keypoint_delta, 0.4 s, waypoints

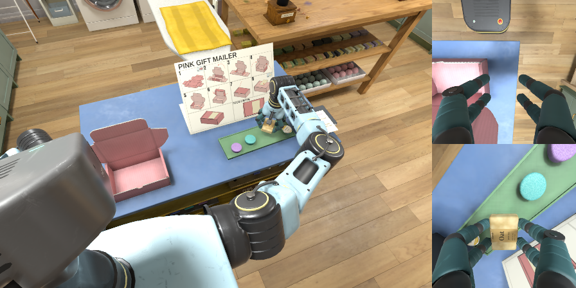R 236 762 614, 1 100 4, -93 0 37, 41, tips 19 -28 131, 19 29 131, -19 28 131, -19 -29 131. L -411 689 302, 0 100 0, -94 0 -35, 46, tips 19 31 131, 19 -31 131, -19 -31 131, -19 31 131. Base. Camera 1627, 2 83 56, 100 -2 0

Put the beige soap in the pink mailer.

R358481438487501512509501482t500510498i500485496m500485496r500514497 L500500500495500498504500502t500500500i500499500m500500500r500500500 B500500500
